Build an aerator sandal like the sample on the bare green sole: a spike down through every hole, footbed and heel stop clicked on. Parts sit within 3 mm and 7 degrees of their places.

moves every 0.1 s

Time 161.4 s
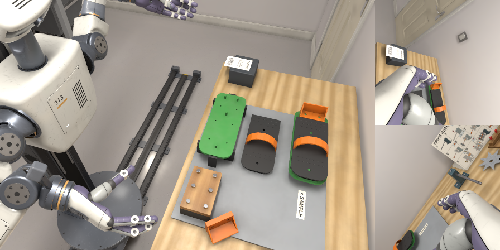C550 R471637318584520551544529415096t515488623i521606624m504606625r487607622l472604602e367671277 L494601446578512439447460425096t515512623i521394624m504394625r487393622l472396602e419595533

hold
B500499495
B500496483
B500493467
B500490451
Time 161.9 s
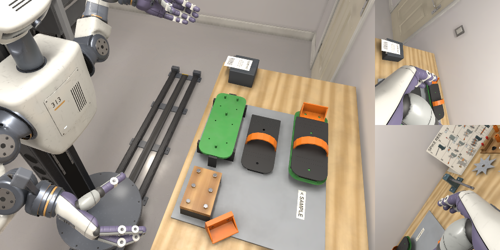C550 R464637311587520545538529412096t515488623i521606624m504606625r487607622l472604602e360671277 L495601437574512434442460429096t515512623i521394624m504394625r487393622l472396602e424595529

B501487439
B501486432
B502486429
B503486431
B503487437
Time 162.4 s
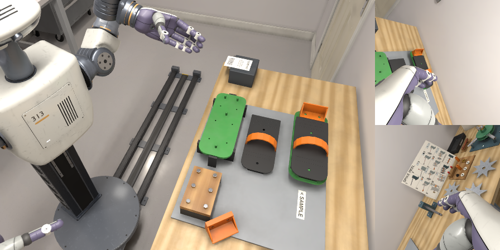C550 R434637285595520522516529406096t515488623i521606624m504606625r487607622l472604602e325671278 L494601400556512418427460445096t515512623i521394624m504394625r487393622l472396602e447595507

B503490447
B502493461
B501496478
hold
hold
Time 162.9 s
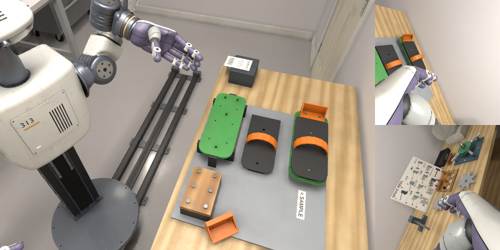C550 R420637277597520513507529405096t515488623i521606624m504606625r487607622l472604602e308671281 L492601385547512413422460452096t515512623i521394624m504394625r487393622l472396602e458595494

hold
hold
hold
hold
hold
hold
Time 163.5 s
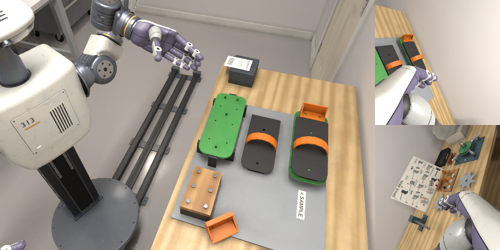C550 R420637277597520513507529405096t515488623i521606624m504606625r487607622l472604602e308671281 L492601386547512413422460452096t515512623i521394624m504394625r487393622l472396602e458595495

hold
Li498500500m500512501r500507501l500501501
Li496500500m500543488r500533498l502518507
Li495500500m501558464r502561474l505549500
Lm502543455r502554453l507562474
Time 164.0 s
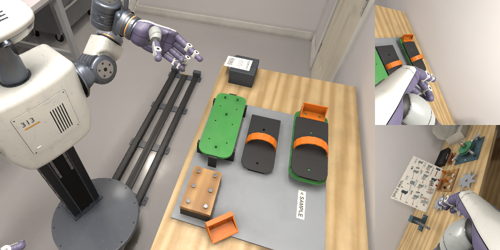C550 R420637277597520513507529405096t515488623i521606624m504606625r487607622l472604602e308671281 L492601386547512413422460452076t515512623i517395624m505447602r486445608l474432608e458595495

Li498500500m502519466r504530452l505543454
Lr502507473
Lm500502493l501500480
Lm500501495r500500494
L501502500501501500500t500490501i500510501l500500496
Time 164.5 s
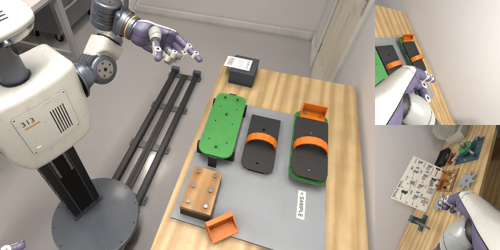C550 R420637277597520513507529405096t515488623i521606624m504606625r487607622l472604602e308671281 L492601386547512413422460452071t515512623i515395624m506456575r490460568l479461561e458595495

L503507499504503499500t500488501i500511501
L506514498509506498500t500487501i500513500l500500499
L510521497513509498500t500490497i499513490
L512525496516511498500t500489490i500514484
L513527496517512497500t501487483i501511484
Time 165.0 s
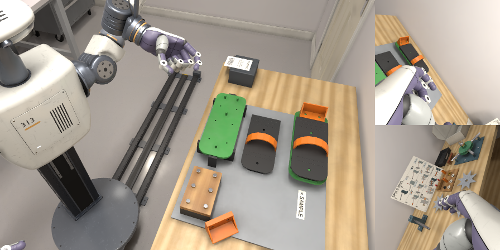C550 R420637277597520513507529405096t515488623i521606624m504606625r487607622l472604602e308671281 L495610384536527411415471457037t516491618i515420613m506457574r490460566l479461559e463601496

L512526495517513497500i502510492
L511526495517513497500t501489491i502510497
L512526495516512497500t500490497i501511500
L512527495517512497500t500490499i500505500
L512527495517512497500t500496500i499500500
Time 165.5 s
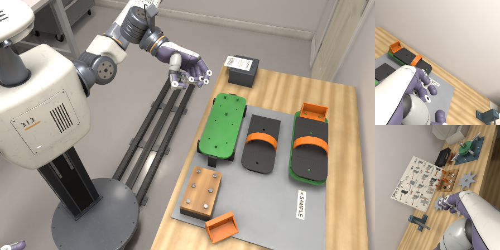C550 R420637277597520513507529405096t515488623i521606624m504606625r487607622l472604602e308671281 L501624382519550416405487470015t516475607i517433608m506457574r490460566l479461559e470609496

L512526495517512496500t500501499i500502499m500500499r500500499l500500499
L511526494516512496500t501500500i500502500m500499500r500499500l501500500
L511526494517512497500t500498500
L511526494517512497500t501496500m500500501r500500501l500500501
L512527494517512497500t500499499i500502499m500501500
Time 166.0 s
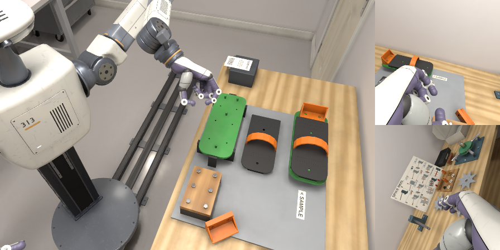C550 R420637277597520513507529405096t515488623i521606624m504606625r487607622l472604602e308671281 L506638380507572431401498488013t517473606i517434608m506456574r490460566l479461560e473609494

L512527494517512497500t500498500i500501500
L511527493517512497500t500499499i500502499m500500499r500500499l500500499
L511526493516511497500t500497499i500504499m500500497r500500497l501500497
L511527493516511497500t500499500i500499500m500499501r499500500l501500500
L511527493516512496500t500500501r500500501l500500501
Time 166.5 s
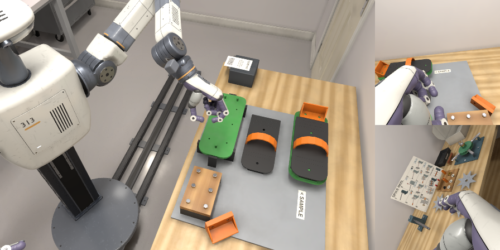C550 R420637277597520513507529405096t515488623i521606624m504606625r487607622l472604602e308671281 L511652377499588453400504509009t517471606i518436607m506457573r490460565l479461559e476602486

L510527493517512497500t500501501
L511527493517512497500
L511527493517512497500
L510528493516512497500
L510528493516512497500
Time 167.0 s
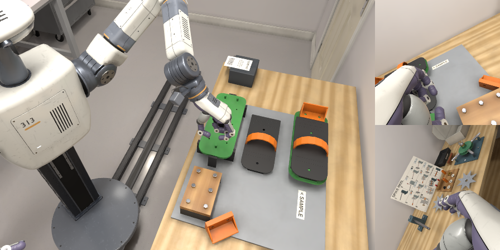C550 R420637277597520513507529405096t515488623i521606624m504606625r487607622l472604602e308671281 L516666375497598480405503530011t517471606i518434608m506456575r490460566l478461560e481595473

L510532493516512497500
L509539494515511497500e516500467
L507544495512509497500e522513474
L504546497507505498500e524521482
L502540499e519520488
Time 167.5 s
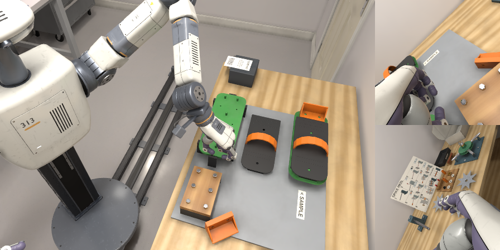C550 R420638277597520513507529405096t515488623i521606624m504606625r487607622l472604602e308671281 L519685373500600500410500544011t517471606i518434608m506456575r490460566l478461560e489598459

L500532501
L500521500
L500510500
L500503500500500500500
hold
hold
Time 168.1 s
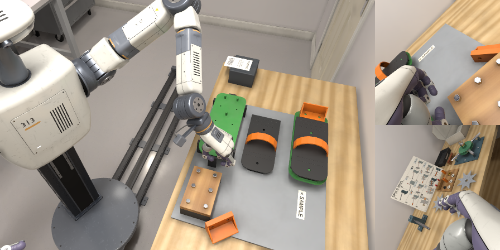C550 R420637277597520513507529405096t515488623i521606624m504606625r487607622l472604602e308671281 L519693373500600500410500544011t517471606i518434608m506456575r490460566l478461560e493602456

hold
L500500498500504500500
L500500496500508500500
L500500493500513500500
L499500492500517500500
L498501491500519500500
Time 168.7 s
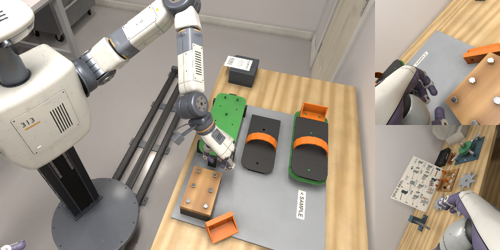C550 R420637277597520513507529405096t515488623i521606624m504606625r487607622l472604602e308671281 L519693371500600500418500558011t517471606i518434608m506456575r490460566l478461560e493602457

L498503491500520500500
L499507491500518500500
L500512492500515500500
L499516495500509500500
L500518499
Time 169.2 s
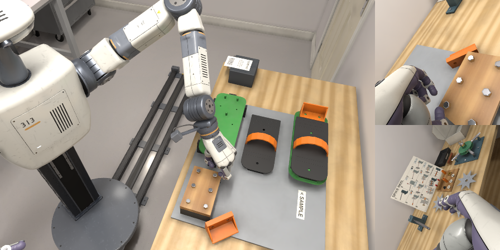C550 R420637277597520513507529405096t515488623i521606624m504606625r487607622l472604602e308671281 L519697367500600501437500577011t517471606i518434608m506456575r490460566l478461560e495604456

L500518500
L500517501
L499514500
L500511500
hold
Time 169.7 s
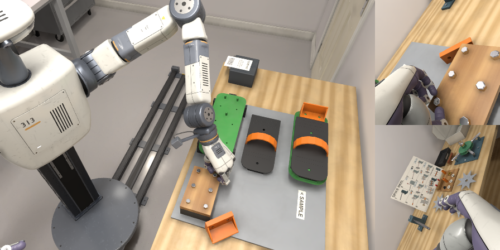C550 R420637277597520513507529405096t515488623i521606624m504606625r487607622l472604602e308671281 L519704367500600500437500578011t517471606i518434607m506456575r490460566l478461560e497609455

hold
hold
hold
Lt500495500i500504501
hold
Li500504501
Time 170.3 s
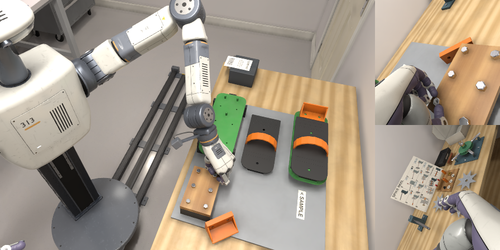C550 R420637277597520513507529405096t515488623i521606624m504606625r487607622l472604602e308671281 L519704367500600500437500578006t517467606i518437607m506456575r490460566l478461560e498609455

Li500504500
Li500505500
Lt500504500
Li500504501
Lt501500500i500501500
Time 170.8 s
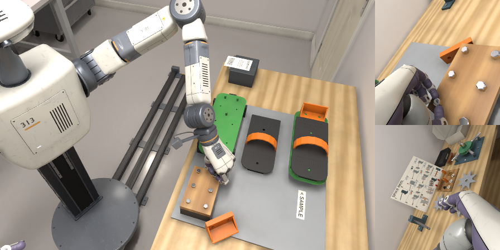C550 R420637277597520513507529405096t515488623i521606624m504606625r487607622l472604602e308671281 L519704367501600500437500578006t517470606i518443608m506456575r490460566l478461560e498609455

Lt501495499i501502499m500500498r500500498l501500498
Lt501494498m500500497r500500497l501500497
Li500502499m500500497
Lm500500497r500500497l500500497
L499500500t500497499i500503499m500500497r500500497
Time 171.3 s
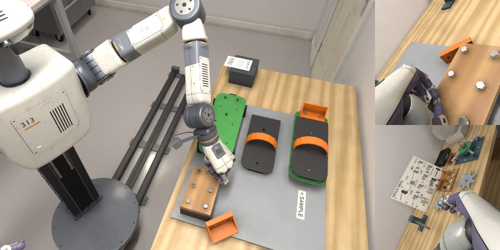C550 R420637277597520513507529405096t515488623i521606624m504606625r487607622l472604602e308671281 L519704367500600500437500578002t518466606i519443607m506456571r490460562l479461556e498609455

L500497500m500500497l500500498
L500488500m500500497r500500497l501499498
L500476500
L499465500i501504498m500500497r500499498l500499498
L499459500
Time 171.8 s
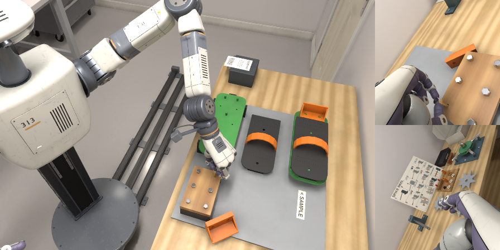C550 R420637277597520513507529405096t515488623i521606624m504606625r487607622l472604602e308671281 L519695367500600500437500578002t518466606i519442607m506456566r491460559l479460553e494604456

L502460506500499500500e484483516
L506464516500497500500m500500499r499499499l500499499e485491525
L511474530500494501500e486500535
L516486543500490500500
L519496551500488500500
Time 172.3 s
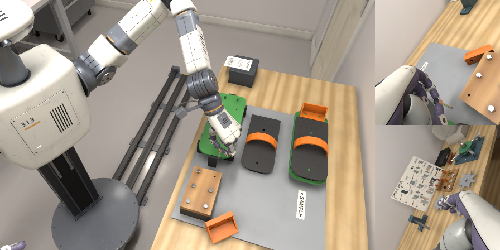C550 R420637277597520513507529405096t515488623i521606624m504606625r487607622l472604602e308671281 L523681380500600500430500571002t518466606i519443607m506456565r490459558l478459552e487600469

L520500554500488500500
L520501554500488500500
L519501554501488500500
L519500554501488500500e478514533
L519500553501488500500e475503526
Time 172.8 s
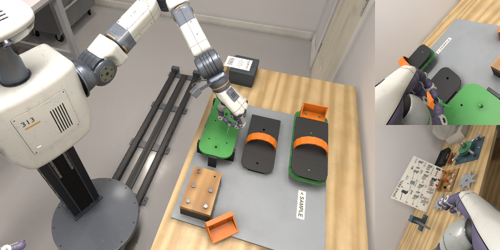C550 R420637277597520513507529405096t515488623i521606624m504606625r487607622l472604602e308672281 L533682406500600500417500556002t518466606i519443607m506456565r490459558l478459552e478611490

L520500553501488500500e474494520
L520500554501488500500
L520499554501488500500
L519499554501488500500
L517503548500489499500
